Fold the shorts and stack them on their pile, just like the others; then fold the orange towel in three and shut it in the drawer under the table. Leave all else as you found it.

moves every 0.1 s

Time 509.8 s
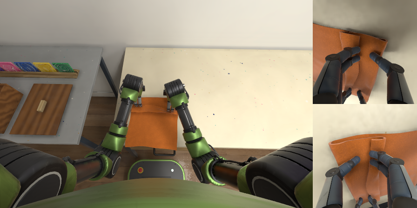C563 R519694346499598482493482402021t500481645i512518646m488519647e549653260 L473694353500598482501518598021t500520645i512481647m488482646e449653264 E500563

hold
hold
R500502499i500501500
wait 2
R500502496502500500500t500489501i500510500m500509500 L500501496502500501500t500511501i500491500m500490501
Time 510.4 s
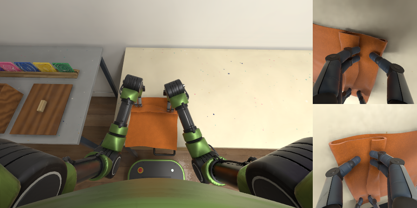C563 R519694346499598482493482402021t500481645i512519646m488519647e549653260 L473694353500598482500518598020t500519645i512481647m488482646e449653265 E500563

R500502493504500500500t500478500i500521500m500520499 L500501493504500500500t500522500i500480499m500478500
R500501491505500499500t500469499i500529499m500528499 L500501492505500500500t500531499i500472499m500470499
R500501492504500499500t500469498i500527498m500527498 L500501493504500500500t500530498i500473498m500472498
R500502494503500499500t500475498i500513499m500514499 L500502494503500500500t500524498i500489500m500487499
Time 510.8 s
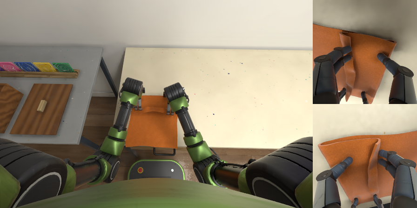C563 R519694345499599487493487401069t500458644i512544646m488543646e550654257 L472694352500599487500513599069t500542644i512457646m488456646e448653261 E500563

R500503495502500500500t500484498i500499500m500500501 L500502495502500500500i500500501m500501500
R500502495t500492500i500493501m500494501 L500502495502500500500t500494501i500507501m500507501
R500501495501500500500t500498501m500493501 L500501494t500475500i500515500m500516500
R500501494501500500500t500502502i500496501 L500501494501500500500t500461496i500522497m500523498
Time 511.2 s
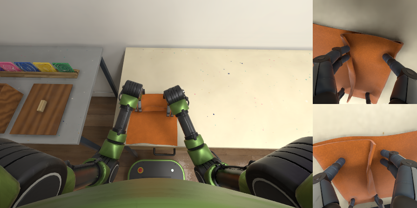C563 R518694343499599490493490401083t500444643i512544646m488544646e551654254 L472694350500599490500510599078t500551644i512457647m488456646e447654258 E500563

R500501494t500505502 L500501494501500500500t500463492i500524496m500524496
R500501494501500500500t500509502 L500501494t500476493i500519496m500520496
R500501494t500513501i500492499m500492499 L500500495501500500500t500490499i500511499m500512499
R500502494t500526499i500482498m500482498 L500500495t500501504i500504501m500504501
